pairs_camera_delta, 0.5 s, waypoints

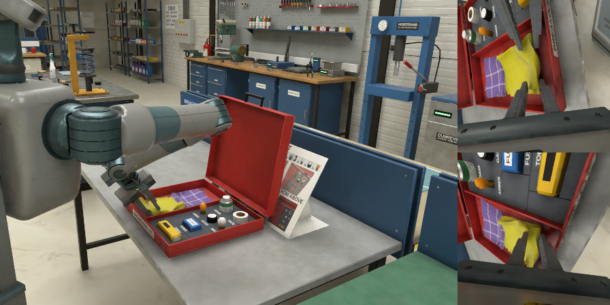R -276 208 1463, 28 64 71, -73 62 -27, 28. L -333 178 1546, 56 78 26, -73 62 -28, 28. Base. Camera 1513, 2 -95 -31

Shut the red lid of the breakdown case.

R: position x=-16 y=-80 z=-36 rotation rx=+0.1 ry=+0.0 rz=+0.0 | L: position x=-20 y=-81 z=-27 rotation rx=-0.1 ry=-0.5 rz=-0.2 | base forward=+0 left=+0 turn_left=+0.0
